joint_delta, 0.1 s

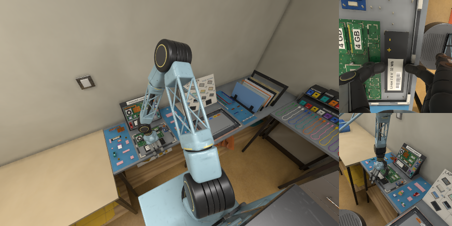R joints 12 50 25 126 -72 30 -106, 540 39 16, -3 -17 -99, -100 -3 3, 46, tips 0 -36 158, 30 109 169, 0 33 160, -30 97 175. Torso joints 563. Base. Camera 11 168 935, 62 -30 -72, -44 -90 0

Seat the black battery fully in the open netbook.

R496509494496493496507485t500513495i500496503m500478491r500499501 B500500500
